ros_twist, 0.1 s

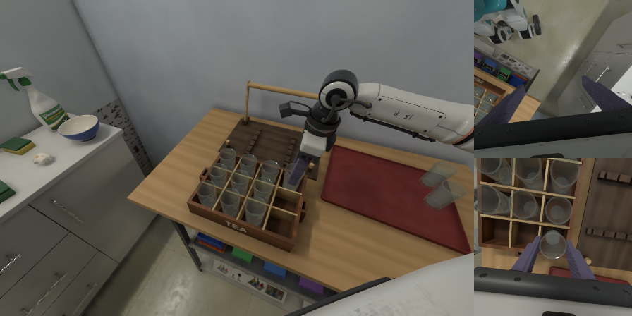R 434 -289 99, 6 8 -99, 77 -64 0, 54. L 337 330 322, 0 0 -100, 0 100 0, 128. Base. Head -17 46. Camera 147 -24 522, 67 -21 -72, -30 -96 0

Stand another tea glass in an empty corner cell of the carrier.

right_twist: {linear: {x: -0.002, y: 0.001, z: -0.058}, angular: {x: 0.00, y: 0.03, z: 0.01}}
right_gripper: {position: 0.066}
left_twist: {linear: {x: 0.000, y: 0.000, z: 0.000}, angular: {x: 0.00, y: 0.00, z: 0.00}}
left_gripper: {position: 0.128}
cmd_vel: {linear: {x: 0.000, y: 0.000}, angular: {z: 0.00}}
head: {pan: 0.00, tilt: 0.00}
